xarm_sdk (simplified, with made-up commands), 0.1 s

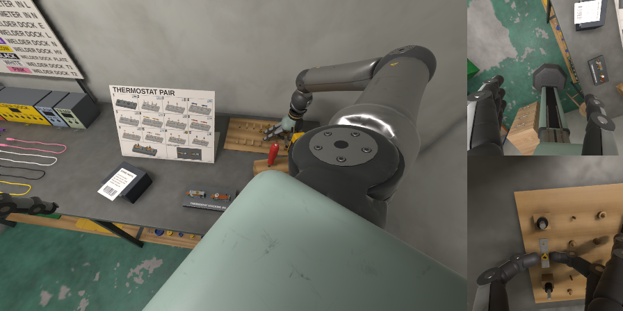R 278 -699 13, 4 1 -100, 86 50 4, 16, tips 0 -18 129, 23 103 129, 0 16 130, -23 102 130. L 398 102 402, 0 0 -100, 0 -100 0, 126, tips 0 76 145, 23 -74 147, 0 -74 147, -23 -74 147. Base. Head -52 52. Camera 99 -62 679, 38 -48 -79, -79 -62 0
right.set_servo_cartesian([278.3, -698.6, 13.2, 177.8, 0.4, 120.1])
right.set_gripper_position(107)
right.move_thumb(0.0, -17.7, 129.0)
right.move_index(23.0, 102.6, 129.0)
right.move_middle(0.0, 15.8, 130.4)
right.move_ring(-23.0, 101.6, 130.1)
left.set_servo_cartesian([397.8, 102.0, 402.1, -179.9, 0.2, 0.0])
left.set_gripper_position(850)
left.move_thumb(0.0, 75.7, 144.9)
left.move_index(23.0, -74.0, 146.6)
left.move_middle(0.0, -74.0, 146.6)
left.move_ring(-23.0, -74.0, 146.6)
base.move(0.0, 0.0, 0.0)
head.move(-52.0, 52.1)

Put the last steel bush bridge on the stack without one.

right.set_servo_cartesian([278.7, -698.7, 10.3, 177.7, 0.4, 120.2])
right.set_gripper_position(108)
right.move_thumb(0.0, -18.1, 129.4)
right.move_index(23.0, 102.7, 128.9)
right.move_middle(0.0, 16.1, 130.5)
right.move_ring(-23.0, 102.8, 128.8)
left.set_servo_cartesian([398.0, 101.8, 402.1, -180.0, 0.1, 0.0])
base.move(0.2, 0.2, 0.0)
